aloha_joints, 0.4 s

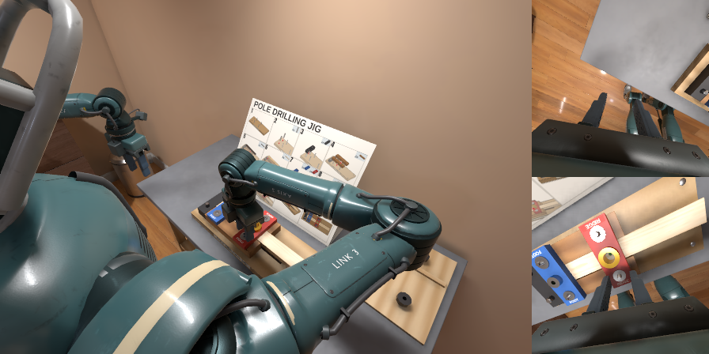R joints 82 32 -91 120 -99 88 -65, 351 -72 91, 1 2 -100, -45 -89 -2, 33. L joints 100 73 -100 123 -88 89 -130, 364 305 142, -1 0 -100, 1 -100 0, 47. Torso joints 410. Base. Camera 35 -318 618, 65 37 -66, 48 -88 -2
[1.739, 1.282, -1.740, 2.155, -1.532, 1.545, -2.266, 0.42, 1.439, 0.554, -1.593, 2.096, -1.720, 1.529, -1.131, 0.30, 0.410, 0.000, 0.000, 0.000]

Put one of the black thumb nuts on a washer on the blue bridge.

[1.739, 1.283, -1.740, 2.155, -1.533, 1.545, -2.267, 0.42, 1.455, 0.796, -1.572, 2.147, -1.681, 1.533, -1.389, 0.38, 0.410, 0.000, 0.000, 0.000]
